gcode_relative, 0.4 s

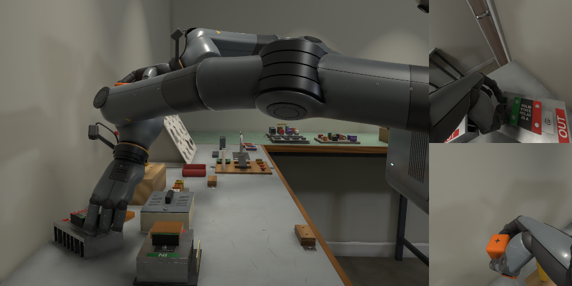R 739 -122 1128, 51 64 -58, 79 -62 1, 36, tips 16 16 124, 25 68 125, 6 69 124, -15 69 121. L 697 127 890, 22 -10 -97, 8 -99 11, 0, tips 17 -36 107, 25 -55 109, 6 -44 69, -13 -41 62. Base. Camera 418 770 1160, 11 -98 -15, -99 -11 1

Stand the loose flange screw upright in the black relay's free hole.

T1 G91 G1 X0.0 Y0.0 Z0.0 A0.0 B0.0 C0.0 S20.7
T2 G91 G1 X-0.4 Y-0.3 Z-0.2 A2.4 B7.6 C0.2 S0.0
